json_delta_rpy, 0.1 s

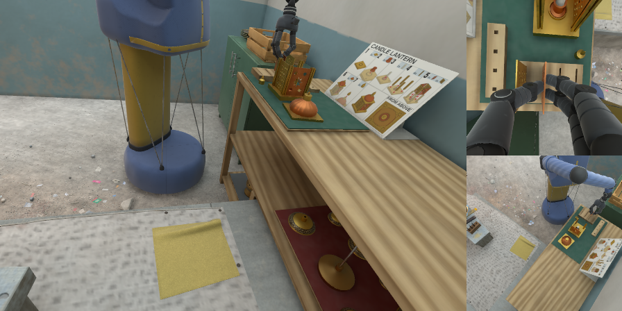R 578 172 930, 17 -26 -95, -76 -65 5, 0, tips 0 -10 176, 15 9 178, -15 9 178. Camera 893 -1065 1191, -28 76 -59, 88 45 16

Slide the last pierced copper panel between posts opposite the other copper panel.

{"arm": {"position": {"x": 0.0, "y": -0.1, "z": 8.1}}}
